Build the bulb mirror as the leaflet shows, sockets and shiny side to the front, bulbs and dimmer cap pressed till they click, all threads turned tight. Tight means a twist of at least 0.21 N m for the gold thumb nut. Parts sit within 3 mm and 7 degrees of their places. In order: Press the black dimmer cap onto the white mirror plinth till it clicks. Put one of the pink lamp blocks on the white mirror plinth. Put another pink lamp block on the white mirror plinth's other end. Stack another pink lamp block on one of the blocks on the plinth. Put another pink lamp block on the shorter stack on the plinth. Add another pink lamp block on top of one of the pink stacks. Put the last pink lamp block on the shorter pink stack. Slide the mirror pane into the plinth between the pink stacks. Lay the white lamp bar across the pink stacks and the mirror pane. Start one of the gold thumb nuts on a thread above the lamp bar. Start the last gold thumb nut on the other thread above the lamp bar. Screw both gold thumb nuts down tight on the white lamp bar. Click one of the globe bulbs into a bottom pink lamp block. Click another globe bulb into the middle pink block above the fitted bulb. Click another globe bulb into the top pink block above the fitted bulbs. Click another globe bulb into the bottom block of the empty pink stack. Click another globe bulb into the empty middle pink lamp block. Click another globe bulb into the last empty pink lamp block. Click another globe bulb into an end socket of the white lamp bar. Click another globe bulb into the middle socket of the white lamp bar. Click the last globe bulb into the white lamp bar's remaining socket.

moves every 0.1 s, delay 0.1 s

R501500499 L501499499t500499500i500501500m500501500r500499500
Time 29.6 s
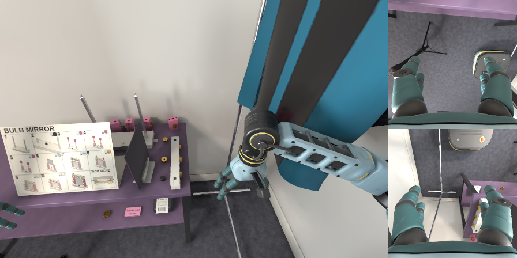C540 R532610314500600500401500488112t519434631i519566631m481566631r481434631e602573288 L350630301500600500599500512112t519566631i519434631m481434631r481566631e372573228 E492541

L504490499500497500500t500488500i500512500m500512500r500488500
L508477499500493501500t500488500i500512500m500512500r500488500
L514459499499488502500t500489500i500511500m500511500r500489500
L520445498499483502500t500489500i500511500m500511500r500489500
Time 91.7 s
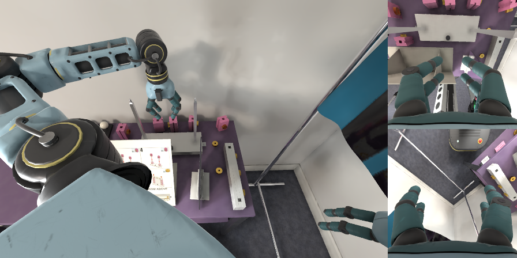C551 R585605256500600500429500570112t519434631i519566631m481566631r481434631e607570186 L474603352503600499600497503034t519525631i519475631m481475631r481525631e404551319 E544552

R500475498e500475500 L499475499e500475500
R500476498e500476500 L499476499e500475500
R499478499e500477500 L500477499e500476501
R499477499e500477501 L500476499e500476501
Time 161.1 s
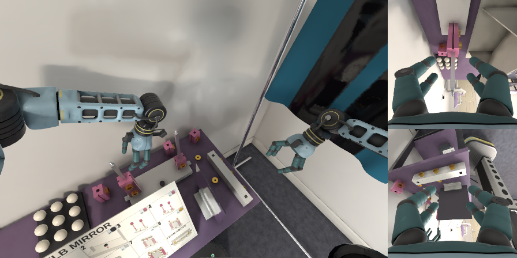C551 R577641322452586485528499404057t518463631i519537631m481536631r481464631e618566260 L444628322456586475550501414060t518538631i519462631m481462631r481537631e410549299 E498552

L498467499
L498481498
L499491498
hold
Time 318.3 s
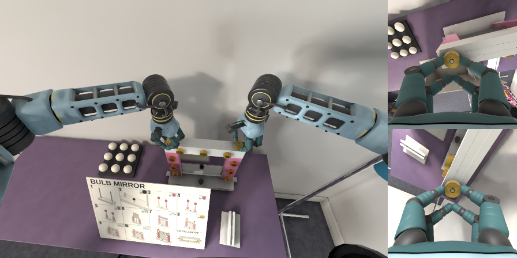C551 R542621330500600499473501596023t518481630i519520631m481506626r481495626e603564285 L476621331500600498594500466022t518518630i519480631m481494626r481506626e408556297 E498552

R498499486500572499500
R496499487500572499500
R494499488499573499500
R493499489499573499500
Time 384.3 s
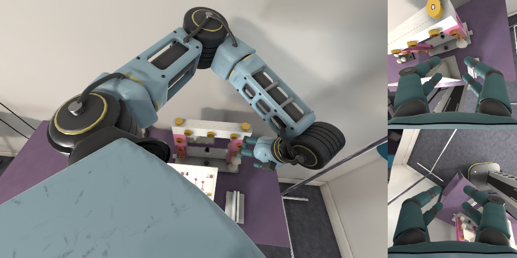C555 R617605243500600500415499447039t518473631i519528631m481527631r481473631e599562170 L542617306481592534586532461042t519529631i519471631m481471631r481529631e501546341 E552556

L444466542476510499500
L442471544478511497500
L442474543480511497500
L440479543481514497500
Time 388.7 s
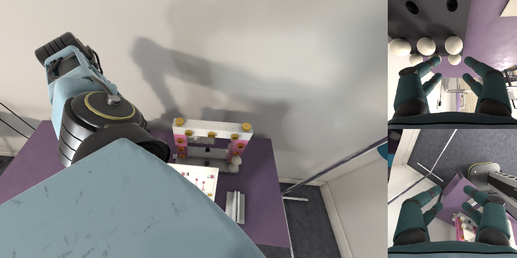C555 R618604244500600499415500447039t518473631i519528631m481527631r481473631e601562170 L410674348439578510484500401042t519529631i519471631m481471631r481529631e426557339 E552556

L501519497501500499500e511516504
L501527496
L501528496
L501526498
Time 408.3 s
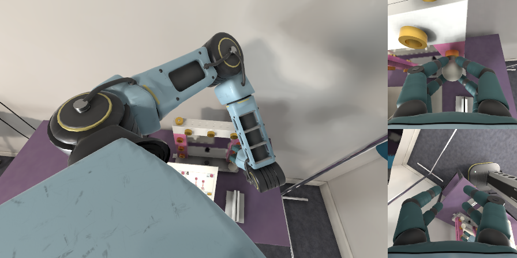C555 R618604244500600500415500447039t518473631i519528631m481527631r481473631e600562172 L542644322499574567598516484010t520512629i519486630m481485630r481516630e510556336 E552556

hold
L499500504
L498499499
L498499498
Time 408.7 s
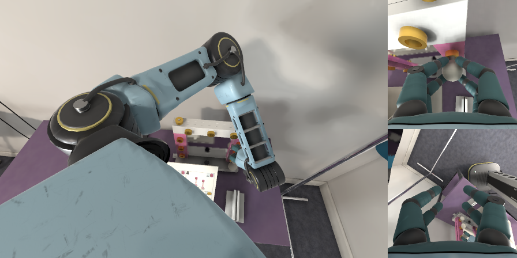C555 R618604245500600500415500447039t518473631i519528631m481527631r481473631e600562173 L543644323499574567598516484010t520512629i519486630m481485630r481516630e510556336 E552556

hold
hold
hold
L499500500t499489495i500518492m500518492r500482492
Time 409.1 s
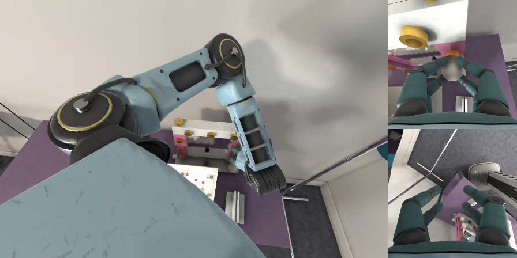C555 R617604243500600499415499447039t518473631i519528631m481527631r481473631e600562170 L542644320499574567598516484010t520513629i519486630m481485630r481516630e510556334 E552556

L499500501t500499500i500500499m500499500r500501500
Lt500502500i500498500m500498500r500502500
Lt500504500i500497500m500497500r500504500
Lt499511500i500491500m500491500r500509500
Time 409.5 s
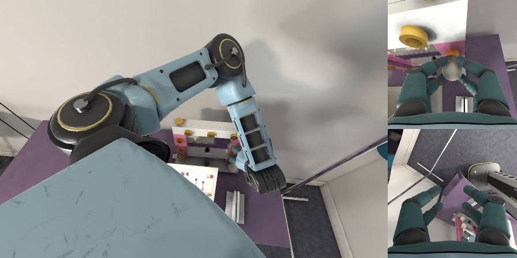C555 R617604243500600500415500447039t518473631i519528631m481527631r481473631e600562170 L542644321499574567598516484014t520514630i519484630m481482631r481518630e510556334 E552556

Lt499513501i500488501m500490500r500510500
Li500491501
Lt500504501m500497500r500503500
hold
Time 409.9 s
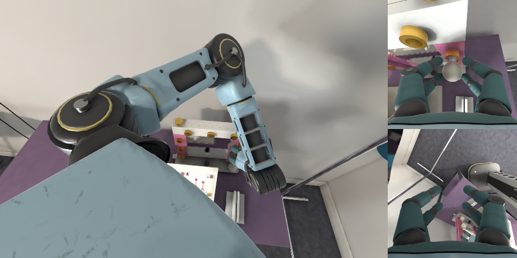C555 R617604243500600500415500447039t518473631i519528631m481527631r481473631e600562170 L542644321499574567598515484037t519527630i519474631m481473631r481527631e510556334 E552556

hold
L498501499t500496500i500505500m500504500r500496500
L498501498
Lt500496500i500505500m500504500r500496500
Lt500496500i500505500m500504500r500496500
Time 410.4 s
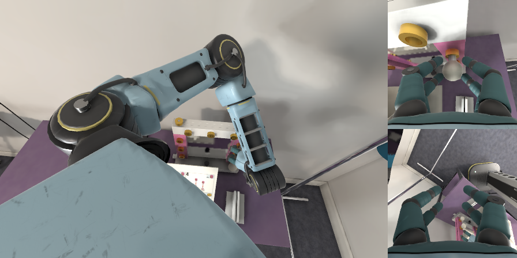C555 R617604243500600500415500447039t518473631i519528631m481527631r481473631e600562170 L542644320499574567598515484032t519524631i519476631m481475631r481525631e510556334 E552556

Lt500496500i500505500m500504500r500496500
Lt500496500i500505500m500504500r500496500
Lt500496500i500505500m500504500r500496500
Lt500496500i500505500m500504500r500496500
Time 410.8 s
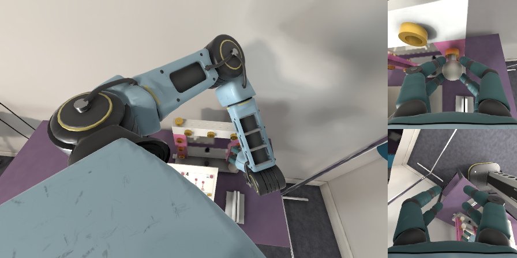C555 R617604243500600500415500447039t518473631i519528631m481527631r481473631e600562170 L542644320499574567598515484021t519519631i519482631m481480631r481521631e510556334 E552556

Lt500496500i500505500m500504500r500501500
Lt500496500i500499500m500499500
Lt500499499i500504498m500503499r500496499
Lt499496498i500510496m500509497r500490497
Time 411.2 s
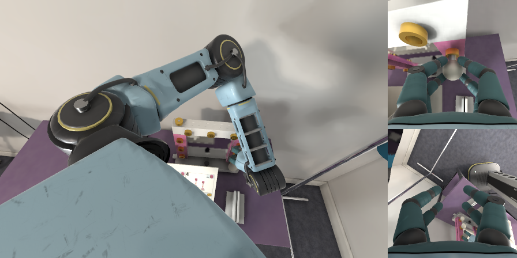C555 R617604243500600500415500447039t518473631i519528631m481527631r481473631e600562170 L542644320499574567598515484017t519516631i519483631m481481631r481521631e511556334 E552556

Lt499494498i500513495m500513496r500487497
Lm500511496r500489497
Lt500494498i500510497
hold
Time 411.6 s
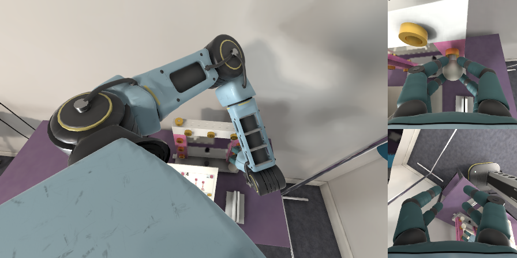C555 R617604243500600500415500447039t518473631i519528631m481527631r481473631e600562170 L542644320499574567598515484013t519515630i519486630m481483630r481520631e511556334 E552556

Lm500511496r500488496
Lt500492497i500514495m500514495r500484495
L499498502498500500500t500486494i500523489m500523490r500475489
L499497504496500500500t500483491i500528484m500529485r500470485
L499497507495500500500t500483492i500528484r500469484
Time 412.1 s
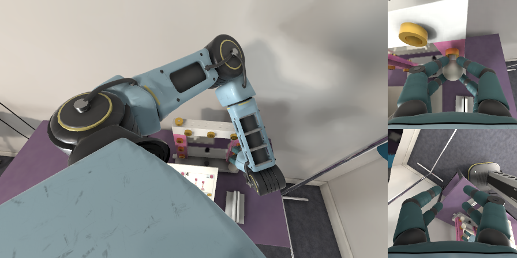C555 R617604243500600500415500447039t518473631i519528631m481527631r481473631e600562170 L542644320499574567598515484011t519514630i519487630m481483630r481519631e510556334 E552556

L498499508t499483492i500529483m500531483r500467482
L499501510t499483492i500531480m500533481r500465480
L499502512500499500500
L499503514
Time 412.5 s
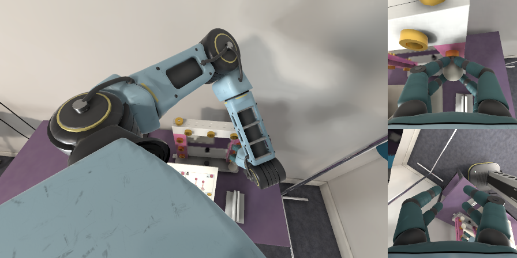C555 R617604244500600500415500447039t518473631i519528631m481527631r481473631e600562171 L542644322499577563597515483004t520510628i519489630m481484630r481519631e508554337 E552556

L499504515
hold
hold
hold
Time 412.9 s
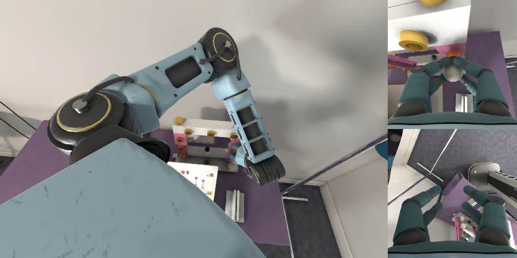C555 R618604245500600500415500447039t518473631i519528631m481527631r481473631e600562173 L542644324499578563598515484002t520509627i519490629m481484630r481519631e507555339 E552556

L500503514
hold
L500503513
L499501506
L498500499
L498499498
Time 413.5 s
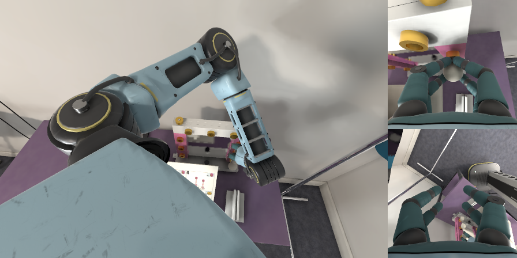C555 R617604245500600500415500447039t518473631i519528631m481527631r481473631e600562173 L542644324499578563598515484001t520508627i519491629m481484630r481519631e507555339 E552556

hold
hold
hold
Lt499489494i500525484m500530484r500467483
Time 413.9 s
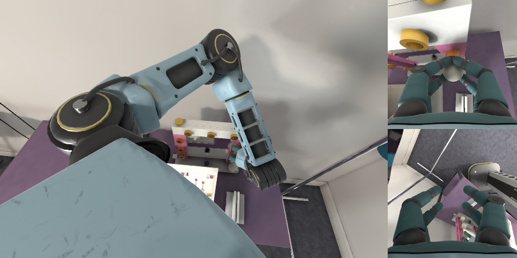C555 R617604244500600499415499447039t518473631i519528631m481527631r481473631e600562170 L542644321499577563598515484001t520508627i519491629m481484630r481519631e508555336 E552556

L498500501t499500499i500510494m500515493r500482492
Lt499514503i500490501m500496500r500501499
L499500501t499518504i500482502m500488501r500508500
L499500501t499519503i500480502m500487501r500508500
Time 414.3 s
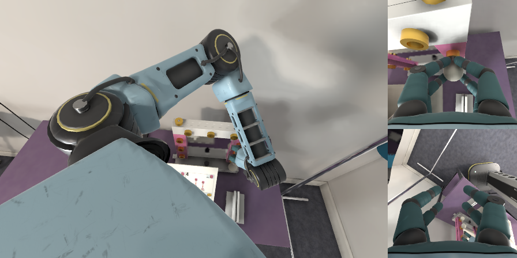C555 R617604243500600500415500447039t518473631i519528631m481527631r481473631e600562170 L542644321498577564598515484007t520512628i519489629m481484630r481521631e508555336 E552556

Lt498511501m500489501r500508500
Lt499503500i500495500m500496500r500503500
Lt499499500
Li500502500m500501500
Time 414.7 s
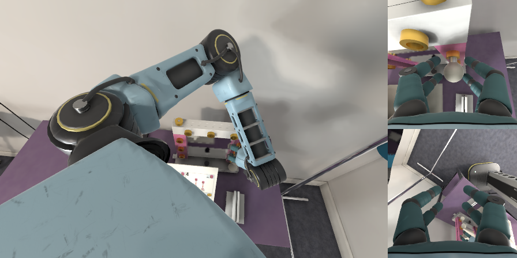C555 R617604243500600500415499447039t518473631i519528631m481527631r481473631e600562170 L542644321498577564598515484042t518529631i519471631m481472631r481529631e508555336 E552556

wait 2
L500501498t500495500i500504500m500504500r500496500
L500502497i500504500m500504500
L500502497t500496500i500504500m500504500r500496500
Lt500496500i500504500m500504500r500496500
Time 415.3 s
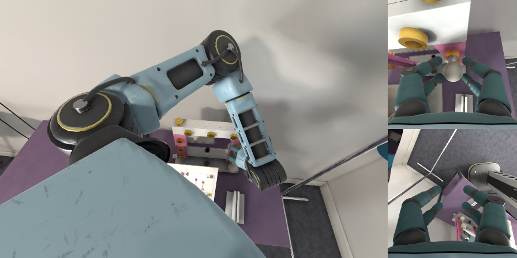C555 R617604243500600500415500447039t518473631i519528631m481527631r481473631e600562170 L542644321498577564598515484034t518524631i519475631m481475631r481526631e509555335 E552556

L499500499t500496500i500504500m500504500r500496500
Lt500496500i500504500m500504500
Lt500496500i500504500m500504500r500496500
Lt500496500i500504500m500504500
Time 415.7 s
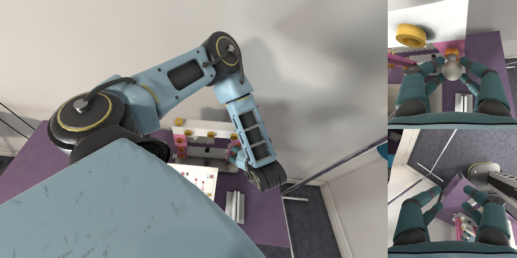C555 R617604243500600500415500447039t518473631i519528631m481527631r481473631e600562170 L542644320498577564598515484024t518520631i519479631m481479631r481522630e509556335 E552556

Lt500496500i500504500m500504500r500496500
Lt500501500i500504500m500499500r500501500
Lt500499500i500501500m500501500r500499500
Lt500495498i500506498m500508497r500493498
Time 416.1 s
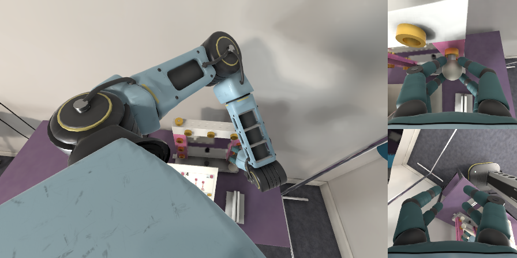C555 R617604243500600500415500447039t518473631i519528631m481527631r481473631e600562170 L542644320498577564598515484018t518517631i519483631m481480631r481520631e509555335 E552556

Lt500491497i500511496m500514495r500487496
Li500510496m500512496
hold
Li500510496
